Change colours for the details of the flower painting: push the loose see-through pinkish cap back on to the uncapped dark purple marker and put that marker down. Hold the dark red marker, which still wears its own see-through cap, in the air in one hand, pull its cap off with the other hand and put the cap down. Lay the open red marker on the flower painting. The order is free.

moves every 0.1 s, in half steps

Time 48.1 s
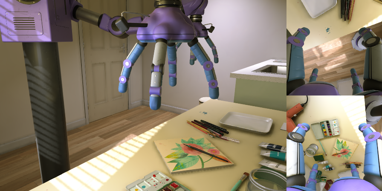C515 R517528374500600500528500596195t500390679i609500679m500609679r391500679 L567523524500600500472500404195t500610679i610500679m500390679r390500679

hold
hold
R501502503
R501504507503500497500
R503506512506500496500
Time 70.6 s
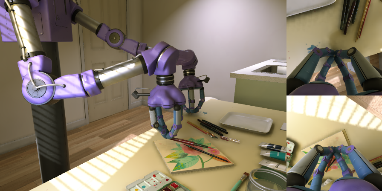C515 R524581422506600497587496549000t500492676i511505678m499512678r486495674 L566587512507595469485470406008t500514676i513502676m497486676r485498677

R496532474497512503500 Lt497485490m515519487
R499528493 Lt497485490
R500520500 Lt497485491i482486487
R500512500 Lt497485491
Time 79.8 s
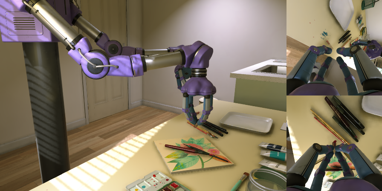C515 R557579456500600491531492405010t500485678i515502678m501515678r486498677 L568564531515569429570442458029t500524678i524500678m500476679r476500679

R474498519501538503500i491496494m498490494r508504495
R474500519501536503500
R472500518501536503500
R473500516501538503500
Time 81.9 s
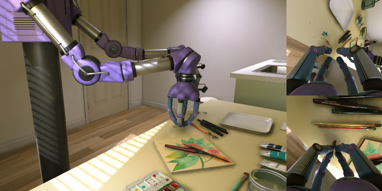C515 R543586465492600497466494406010t500486678i515502677m502515678r486498677 L568564531515569429570442458029t500524678i524500678m500476679r476500679

R500516500
R500510500
R500506500t500503498i495499497m499495497r504501497
Rt500501500i499500500m500499500r501500500
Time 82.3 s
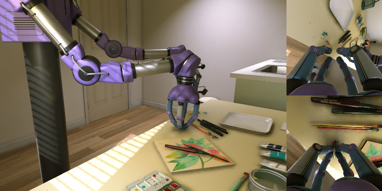C515 R543588465492600497466494406010t500485678i515502677m502515678r485498677 L568564531515569429570442458029t500524678i524500678m500476679r476500679

Rt500498500i502500500m500502500r498500500
Rt500496500i504500500m500505500r495500500
Rt500495500i505499500m500505500r494500500
Rr497500500
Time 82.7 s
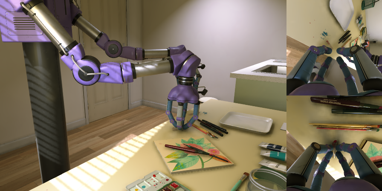C515 R543588465493600497466494406018t500481678i519502677m502519678r482498677 L568564531515569429570442458029t500524678i524500678m500476679r476500679

Rt500497500m499503501r497501501
Rt500498501i502499501r498502502
R500494500m499502501r497502502
R500482500t500499500
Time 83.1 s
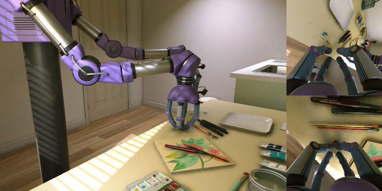C515 R543588465493600497466495406024t500478679i521501678m501522679r478499679 L568564531515569429570442458029t500524678i524500678m500476679r476500679

R506470505500502500500t500503499i498499499m499498499r502501499
R518462514501502498500t500506497i494499497m499493497r507500497
R537466530502504496500t500501499i499499499m500498499r502500499
R559480548502506496500t500502499i496500498m500495498r505500498
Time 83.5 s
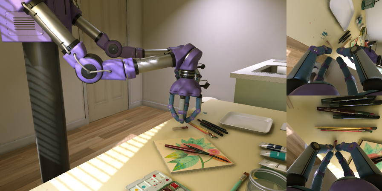C515 R547581468494600498464496407016t500482677i518500677m500518677r482500677 L568564531515569429570442458029t500524678i524500678m500476679r476500679

R575490562502506495500t500504498i493500497m500493496r507500496
R582496567501506492500t500506498i492500497m500492496r508500496
R577500563501506492500t500504498i494500497
R564508553503506493500t500494503i508500504m500508504r492500504
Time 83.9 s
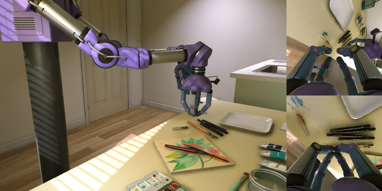C515 R563580482497600499460498409006t500486675i512500674m500512674r488500674 L568564531515569429570442458029t500524678i524500678m500476679r476500679

R544516535503504493500i507500505m500508505r492500505
R520520518t500495503i506500504
R508516506t500499501
hold
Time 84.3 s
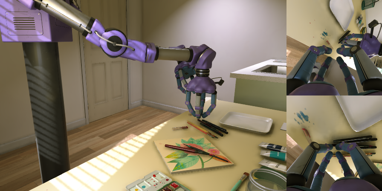C515 R569584487499600500458500409020t500480679i519500679m500520679r480500679 L568564531515569429570442458029t500524678i524500678m500476679r476500679

hold
hold
R499504502
R499508502
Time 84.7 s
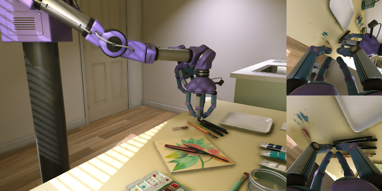C515 R569584487500600500458500409020t500480679i519500679m500520679r480500679 L568564531515569429570442458029t500524678i524500678m500476679r476500679

R498512504
R498512504
R497512501
R498510499500498500500
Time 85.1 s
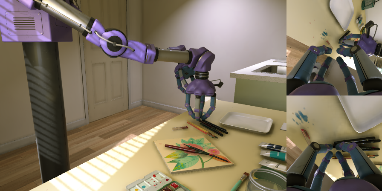C515 R568586487500600500458500409020t500480679i519500679m500520679r480500679 L568564531515569429570442458029t500524678i524500678m500476679r476500679

R495508498500494500500
R493506497500490500500
R494506495500490500500
R497506497
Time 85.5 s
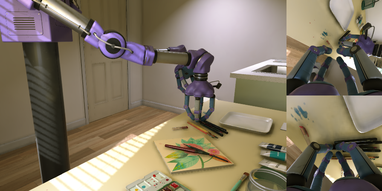C515 R567588486500600500463500407020t500480679i519500679m500520679r480500679 L568564531515569429570442458029t500524678i524500678m500476679r476500679

R499506497500498500500
R499506497
hold
hold
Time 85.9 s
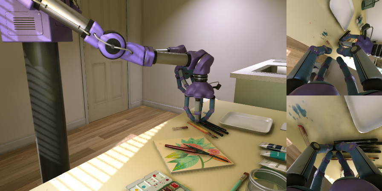C515 R567589486500600500464500407020t500480679i519500679m500520679r480500679 L568564531515569429570442458029t500524678i524500678m500476679r476500679

Rt500505500i495500500m500495500r505500500
hold
Rt500505500i495500500m500494500r506500500
Rt500503500i500501500m500499500r501500500
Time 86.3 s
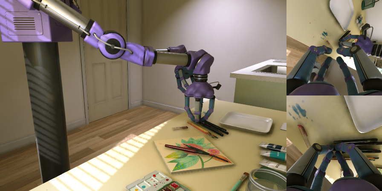C515 R567589486500600500464500407013t500484679i517499680m500517680r484500680 L568564531515569429570442458029t500524678i524500678m500476679r476500679

Rt500505497i491501495m500491495r509500495
hold
Rt500506497i490501496m501491496r509499496
hold
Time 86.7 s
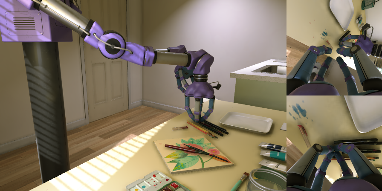C515 R567589486500600500464500407007t500487678i513499678m499513678r486501678 L568564531515569429570442458029t500524678i524500678m500476679r476500679

Rt500505498i492501496m502492496r508499496
Rt500506497i490501495m501490495r510499495
Ri489501494m501489494r511499494
Rt500507496i488501493m501488493r512499493
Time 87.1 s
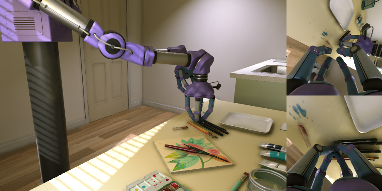C515 R567589486500600500464500407005t500488678i513499679m498513678r487501679 L568564531515569429570442458029t500524678i524500678m500476679r476500679

R500498500i487501492m502487492r513499492
R500490500498500499500t500508496i486501492m502486492r514499492
R499476502496500498500t500509495i485501491m502485491r515499491
R497462501496498498500t500510494i484501490m502484490r516499490
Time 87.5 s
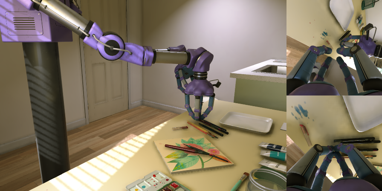C515 R567585486501600499464499407004t500489678i512499678m498512678r487501678 L568564531515569429570442458029t500524678i524500678m500476679r476500679

R492462494496492498500i483501489m502483489r517499489
R480472482498484499500t500511494i482501489m502482489r518499489
R464486473501476498500t500512493i481502488m502481488r520499488
R455494464501468498500t500512492i480502487m502480487r521499487
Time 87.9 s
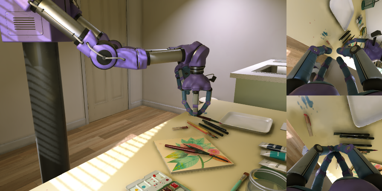C515 R562580482503600499477500403004t500489678i512499678m498512678r487501678 L568564531515569429570442458029t500524678i524500678m500476679r476500679

R448498459503462499500t500513492i479501486m502479486r522499486
R446500459502460501500t500514491i478501485m502478485r523499485
R445502460502460501500i477502485m502477485r524499484
R445502460502462501500t500515490i476502484m502476483r525499483
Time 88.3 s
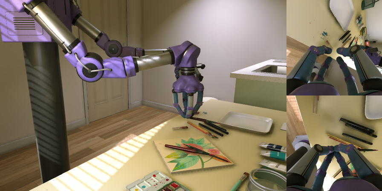C515 R550579474505600502506501400003t500489677i512499678m498512678r488502678 L568564531515569429570442458029t500524678i524500678m500476679r476500679

R444502460502462501500i475501483m502475483r526498482
R444502460504460502500t500516489i474501482m502474481r526498481
R443500461503460503500t500517489i473501481m502473481r527498480
R443500461503462503500i472502480m502472480r528498479
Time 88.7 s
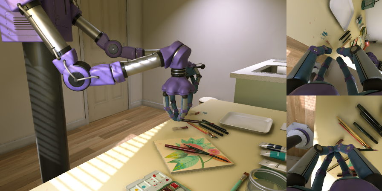C515 R539579465504600505533503406003t500490677i512498678m498512678r488502678 L568564531515569429570442458029t500524678i524500678m500476679r476500679

R440500462503462503500t500518488m502471479r529498479
R438502462504460502500i471502479r530498478
R437502463504460502500
R437502465503460503500
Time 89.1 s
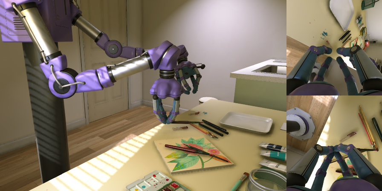C515 R525579458502600508559505419003t500490677i512498678m498512678r488502678 L568564531515569429570442458029t500524678i524500678m500476679r476500679

R437502465503462503500
R435502464503462503500
R432500465502460505500
R432500465504460506500
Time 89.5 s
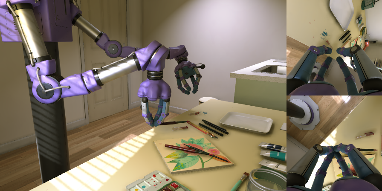C515 R511579451498600509579507439003t500489677i512498678m498512678r488502678 L568564531515569429570442458029t500524678i524500678m500476679r476500679

R432502465504462506500
R432504465502462505500
R442510472503466503500
R459520479503476503500
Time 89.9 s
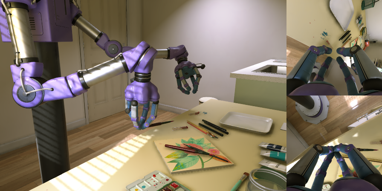C515 R498580444494599510592509461003t500489677i512498678m498512678r488502678 L568564531515569429570442458029t500524678i524500678m500476679r476500679

R475524487501486503500
R489522495
R496516498
R500508500
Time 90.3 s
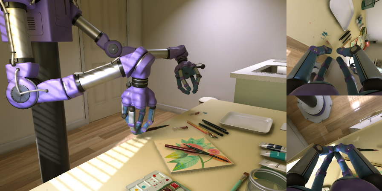C515 R496584443493599510593510464003t500489677i512498678m498512678r488502678 L568564531515569429570442458029t500524678i524500678m500476679r476500679

hold
hold
hold
R501504503
R499508506499502502500
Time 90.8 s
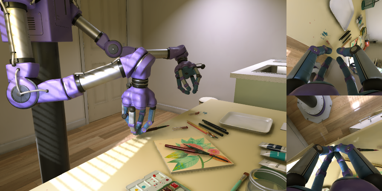C515 R496584443493599510593510464003t500489677i512498678m498512678r488502678 L568564531515569429570442458029t500524678i524500678m500476679r476500679

R500512511498506504500
R501514513498508504500
R503516512499506502500
R505514513499504502500
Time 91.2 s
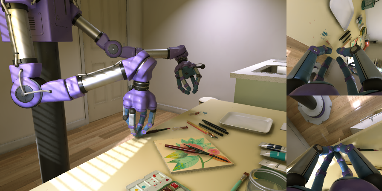C515 R496588446491599509591512460003t500489677i512498678m498512678r488502678 L568564531515569429570442458029t500524678i524500678m500476679r476500679

R509508510
R514502508500502500500
R519502506
R521500507
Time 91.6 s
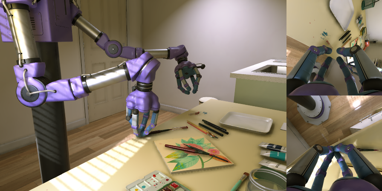C515 R500588448490599509590513459003t500489677i512498678m498512678r488502678 L568564531515569429570442458029t500524678i524500678m500476679r476500679

R523500508
R526500510
R528500510
R528500510
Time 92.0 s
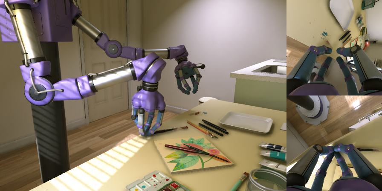C515 R505588450490599509590513459003t500489677i512498678m498512678r488502678 L568564531515569429570442458029t500524678i524500678m500476679r476500679

R528498510
R528500510
R528500510
R526500510
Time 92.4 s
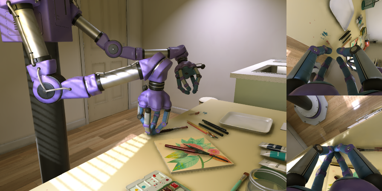C515 R511588452490599509590513459003t500489677i512498678m498512678r488502678 L568564531515569429570442458029t500524678i524500678m500476679r476500679

R520500509
R515498507
hold
hold
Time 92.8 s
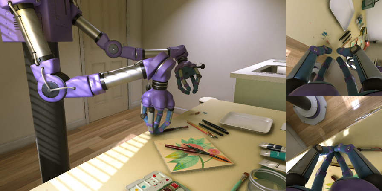C515 R514588453490599509590513459003t500489677i512498678m498512678r488502678 L568564531515569429570442458029t500524678i524500678m500476679r476500679

R500500500
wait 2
R500494500
R500484500 L499500497
R500472500 L495500482494502499500
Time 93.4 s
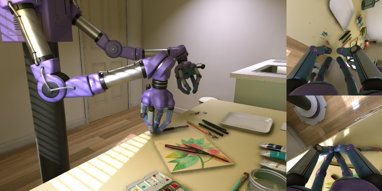C515 R514587453491599510590512459003t500489677i512498678m498512678r488502678 L568564531515569429570442458029t500524678i524500678m500476679r476500679

R504464502 L488502462486502498500
R513464515507502499500 L480504436477504497500
R526468531514506498500 L472502415469506495500
R540474548522508495500 L469502403465506495500
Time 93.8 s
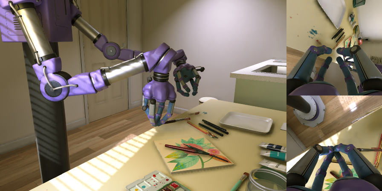C515 R516580457492599514590513458003t500489677i512498678m498512678r488502678 L564564518514557419567434465029t500524678i524500678m500476679r476500679

R551478562527510493500 L472506405465504495500
R555480568530512491500 L481510415471504496500
R552482565530510491500 L490512430481502498500
R543484552524508491500 L497510453
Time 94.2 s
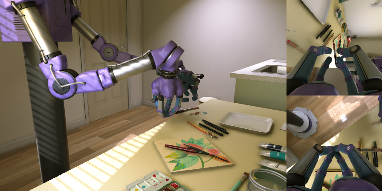C515 R527575471498594534587518454003t500489677i512498678m498512678r488502678 L560565500513539409564427478029t500524678i524500678m500476679r476500679

R528488535517506492500 L499508473
R514496517509504495500 L500504489
L500502496
hold
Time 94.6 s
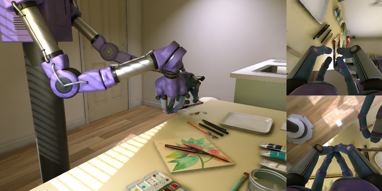C515 R531574476502591541586519453003t500489677i512498678m498512678r488502678 L560566496513539409565427478029t500524678i524500678m500476679r476500679

hold
hold
L500504496
L498506490
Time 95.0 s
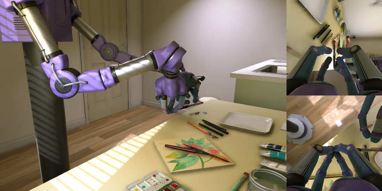C515 R531574476503591541586519453003t500489677i512498678m498512678r488502678 L560566496513539409565427478029t500524678i524500678m500476679r476500679

L494508480
L492512474
L494514473
L498512475
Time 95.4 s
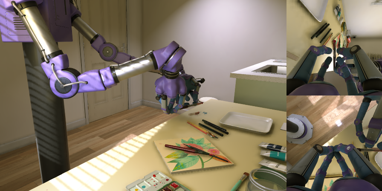C515 R531574476503591541586519453003t500489677i512498678m498512678r488502678 L559569491513539409565427478029t500524678i524500678m500476679r476500679

L502510477
L503508479
L501506483
L500504489
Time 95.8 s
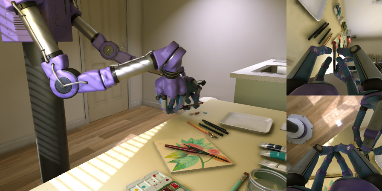C515 R531574476503591541586519453003t500489677i512498678m498512678r488502678 L559570487513539409565427478029t500524678i524500678m500476679r476500679

L501502494
hold
L500500500498500499500
Lt500496500i496500500m500505500r505500500
